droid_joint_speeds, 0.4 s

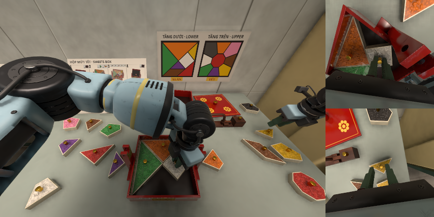R joints 118 79 -85 98 -96 76 -160, 532 -498 85, 30 0 -95, 0 -100 0, 31. L joints 134 -1 -104 99 -76 83 29, 383 -50 55, -6 15 -99, -92 -39 -1, 13. Torso joints 342. Base. Head 0 41. Camera 220 0 450, 75 0 -66, 0 -100 0

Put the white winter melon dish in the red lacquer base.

[-0.01, 0.00, 0.00, -0.01, 0.00, -0.01, -0.01, 0.72, 0.00, 0.00, 0.00, 0.00, 0.00, 0.00, 0.00, 1.00, 0.000, 0.000, 0.000, 0.000, 0.00, 0.00]
